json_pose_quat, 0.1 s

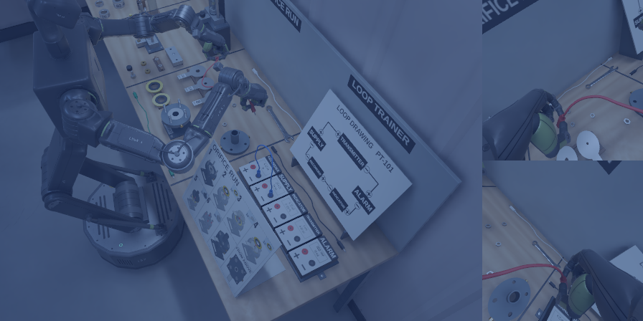R 597 -179 226, -5 -5 -100, 94 35 -6, 2, tips 15 34 106, 18 58 108, 6 45 62, -10 43 56, -22 42 51. L 542 118 210, -3 -20 -98, -100 -1 3, 2, tips 17 -34 106, 19 -58 108, 7 -45 62, -11 -44 55, -22 -42 51. Base. Camera 293 -1097 1294, 16 55 -82, 96 -28 -1
{"right": {"position": [0.597, -0.179, 0.226], "rotation": [0.004, -0.570, -0.821, 0.035], "gripper": 0.002, "thumb": [0.015, 0.034, 0.106], "index": [0.018, 0.058, 0.108], "middle": [0.006, 0.045, 0.062], "ring": [-0.010, 0.043, 0.056], "little": [-0.022, 0.042, 0.051]}, "left": {"position": [0.542, 0.118, 0.210], "rotation": [0.082, 0.708, -0.699, 0.058], "gripper": 0.002, "thumb": [0.017, -0.034, 0.106], "index": [0.019, -0.058, 0.108], "middle": [0.007, -0.045, 0.062], "ring": [-0.011, -0.044, 0.055], "little": [-0.022, -0.042, 0.051]}, "base": [0.000, 0.000, 0.000]}

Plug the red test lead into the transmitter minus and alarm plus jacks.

{"right": {"position": [0.595, -0.190, 0.237], "rotation": [0.069, -0.554, -0.829, -0.008], "gripper": 0.000, "thumb": [0.017, 0.042, 0.103], "index": [0.020, 0.049, 0.102], "ring": [-0.010, 0.044, 0.055], "little": [-0.021, 0.042, 0.051]}, "left": {"position": [0.536, 0.082, 0.229], "rotation": [0.142, 0.690, -0.700, 0.118], "gripper": 0.000, "thumb": [0.018, -0.043, 0.102], "index": [0.020, -0.050, 0.104], "middle": [0.007, -0.045, 0.063], "ring": [-0.010, -0.044, 0.055], "little": [-0.021, -0.041, 0.052]}}
